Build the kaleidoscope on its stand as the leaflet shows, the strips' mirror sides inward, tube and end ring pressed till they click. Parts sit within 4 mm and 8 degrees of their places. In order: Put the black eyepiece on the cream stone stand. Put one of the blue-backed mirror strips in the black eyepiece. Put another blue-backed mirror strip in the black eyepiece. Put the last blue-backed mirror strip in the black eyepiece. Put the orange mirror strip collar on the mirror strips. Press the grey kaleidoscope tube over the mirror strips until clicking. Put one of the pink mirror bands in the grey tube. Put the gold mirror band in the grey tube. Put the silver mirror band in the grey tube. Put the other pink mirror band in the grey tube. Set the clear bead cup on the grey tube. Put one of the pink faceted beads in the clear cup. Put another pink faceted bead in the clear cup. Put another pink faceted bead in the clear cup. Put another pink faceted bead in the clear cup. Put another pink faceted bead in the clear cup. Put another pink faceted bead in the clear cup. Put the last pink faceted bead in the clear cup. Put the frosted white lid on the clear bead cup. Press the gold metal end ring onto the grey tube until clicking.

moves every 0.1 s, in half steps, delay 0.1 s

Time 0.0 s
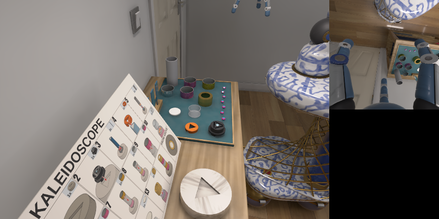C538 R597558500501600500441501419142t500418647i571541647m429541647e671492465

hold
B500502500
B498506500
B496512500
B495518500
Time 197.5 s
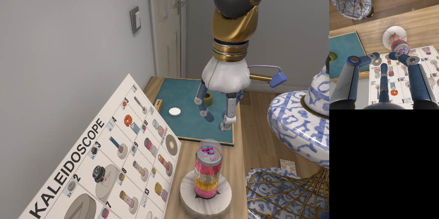C538 R528578344500600500418500443025t500480646i518511646m483510646e597503386

R530540604
R532540602501504498500
R530542602501504498500
R530542602503504499500
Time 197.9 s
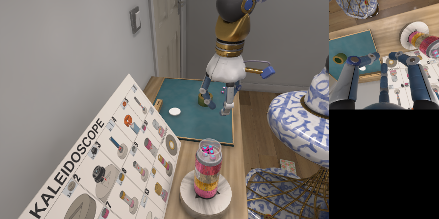C538 R535587366500600499416499445025t500480646i518511646m483510646e607498394

R530542602503504499500
R531542600500504500500
R530542602500504500500
R532542602503504499500
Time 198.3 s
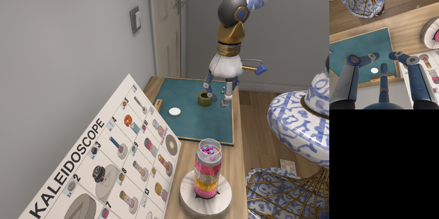C538 R541596387500600499415499448025t500480646i518511646m483510646e613495399

R530542602503504499500
R530542602502504501500
R530542602502504501500
R532542602502504501500
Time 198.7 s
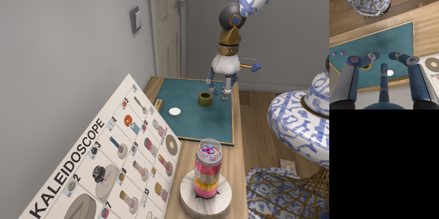C538 R548605408500600499414500450025t500480646i518511646m483510646e615495404

R530542602502504501500
R532542602500504500500
R530542602503504499500
R531542600503504499500
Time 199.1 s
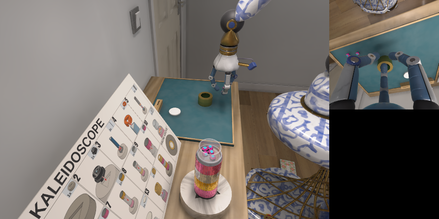C538 R555614429500600499412499452025t500480646i518511646m483510646e612497410

R529538593
R524530576502502501500
R516522557502502501500
R507512528
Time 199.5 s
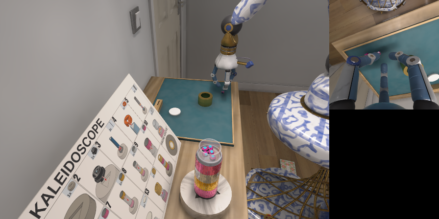C538 R561622448500600499411500454025t500480646i518511646m483510646e608500419

R503504510
hold
hold
hold
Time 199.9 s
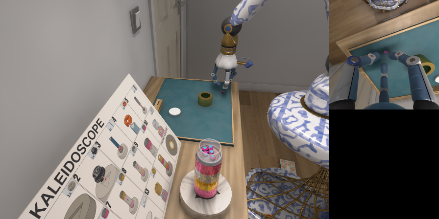C538 R562623452500600500411500454025t500480646i518511646m483510646e607501421

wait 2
R499510496
R499522491
R499528491
R499526497
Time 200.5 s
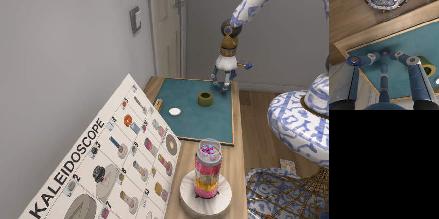C538 R562626451500600500411500454025t500480646i518511646m483510646e606501422

R500522500
R500518500
R500512500
hold
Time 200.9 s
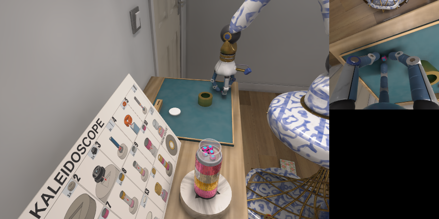C538 R562631451500600500411500454025t500480646i518511646m483510646e603503423

hold
R500502500t500502501i499499501m502499501
R500500500t500504501i497498501m503498501
R500500500i496498500m504498500
Rt500506500i495497500m505497500
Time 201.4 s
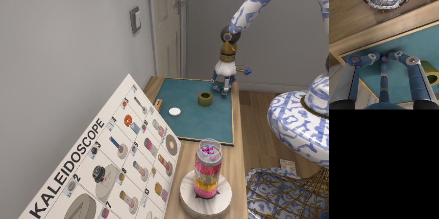C538 R562631451500600500411500454022t500481647i517510647m484509647e603503423

Rt500506500i495497500m505497500
Rt500506500i496497500m505497500
Rt500506500i495497500m505497500
Rt500503498i497498498m503498498
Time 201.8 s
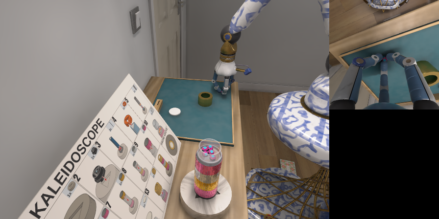C538 R562630451500600500411500454011t500487647i513507647m489506647e603503423

Rt500505496i493496495m507496495
Rt500508495i489494493m511494493
Rt500509495i488494493m511494493
Rt500509496i489494494
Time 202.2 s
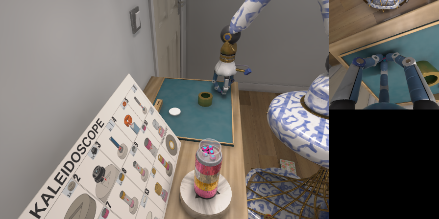C538 R562631451500600500411500454008t500488646i512506646m490506646e603503423

hold
Rm510494494
R500498500
R499486497
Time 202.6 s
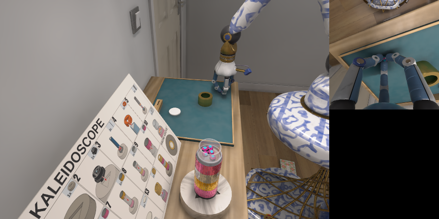C538 R562631451500600500411500454008t500489646i511507646m490506646e603503423

R495470490
R488460468
R479454446
R471450426
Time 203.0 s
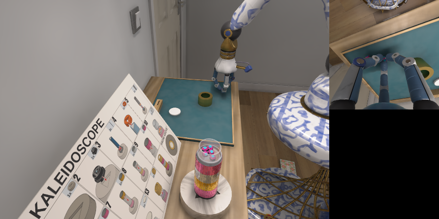C538 R560626448500600500411500454008t500489646i511507646m490506646e606501420

R466448414
R465450407
R463452406
R463454406
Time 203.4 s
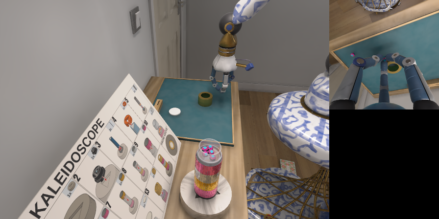C538 R554615431500600501411500454008t500489646i511507646m490506646e611497411

R463454406
R463454405
R463454405
R463454406
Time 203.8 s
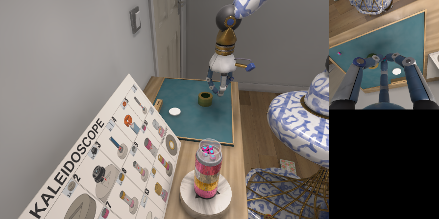C538 R546605411500600501411500454008t500489646i511507646m490506646e612496404

R463454406
R463454406
R463454406
R465454407
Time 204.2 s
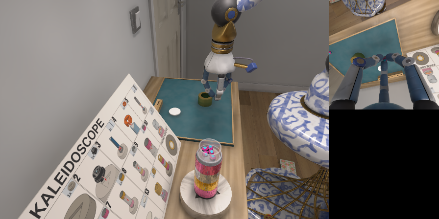C538 R538595392500600501411500455008t500489646i511507646m490506646e610496400

R465454407
R463454406
R463454406
R463454406
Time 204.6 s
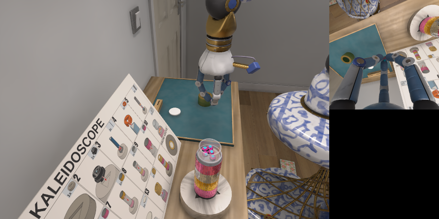C538 R530585372500600501411501455008t500489646i511507646m490506646e604499395

R463456406e457526460
R463460406e453532454
R462466404e449540451
R463482406
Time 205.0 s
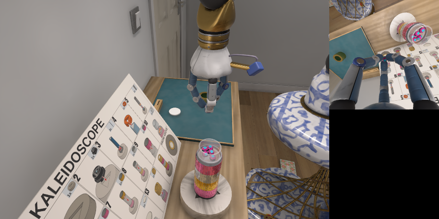C538 R522576352500600501411501455008t500489646i511507646m490506646e595505387

R465500413
R475524438
R486536468
R494526492
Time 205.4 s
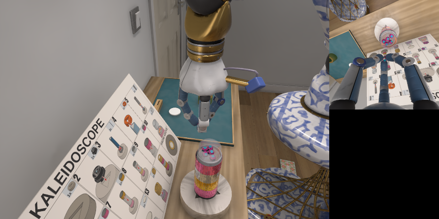C538 R515576335500600501411501455008t500489646i511507646m490506646e585515377

R498510499
hold
hold
hold
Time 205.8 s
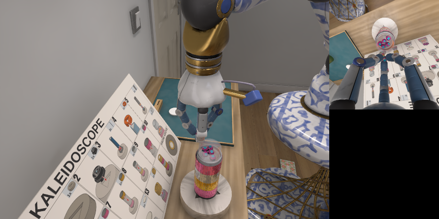C538 R515579334500600501411500455008t500489646i511507646m490506646e584516376

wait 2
R512500491
R524502485
R533504480
R532506481
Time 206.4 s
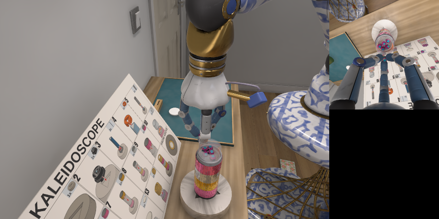C538 R517579332500600500411500455008t500489646i511507646m490506646e585514376

R527512482498500499500
R522514486
R513512494
R505504498
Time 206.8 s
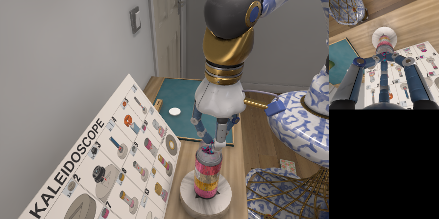C538 R523582328500600500411500455008t500489646i511507646m490506646e589512376

hold
hold
Rt500506497i491495496m507496497
Rt500502499i497498499m503499499
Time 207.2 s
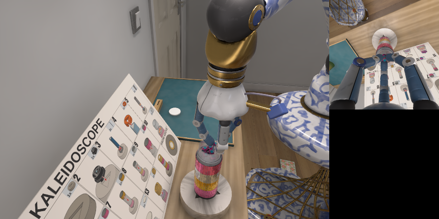C538 R523582328500600500411500455008t500489646i511507646m490506646e589511376

Rt500499500i501500500m499500500
Rt500499500i501501500m499500500
Rt500498499i501501499m498501499
Rt500498499i502501499
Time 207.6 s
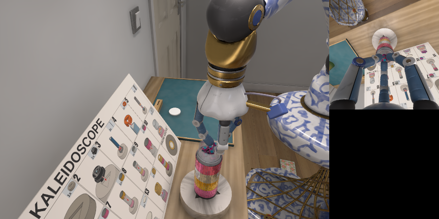C538 R523582328500600500411500455011t500487647i513507647m489506647e589511376

Rt500494500i505503500m495503500
Rt500494500m495503500
Rt500495501
Rm497502500
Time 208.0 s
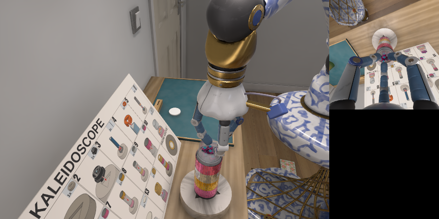C538 R523582328500600500411500455021t500482646i517510646m485509646e589511376

hold
hold
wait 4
R504478508
R508462520
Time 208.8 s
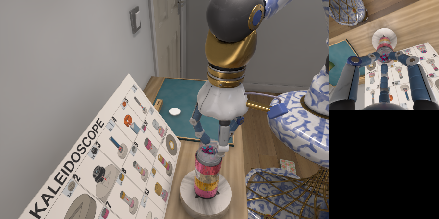C538 R523582328500600500411500455025t500480647i518510647m482510646e589511376

R516468552500498500500
R524488583
R531508600500496500500
R534522603
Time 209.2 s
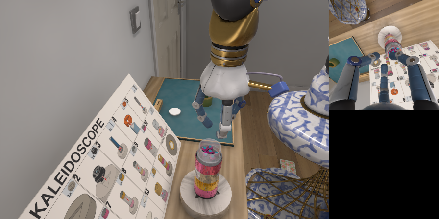C538 R526577338500600500411499454026t500480647i518511647m482511646e595506382

R532532602501498498500
R530536602503498499500
R530540602503496499500
R532540602
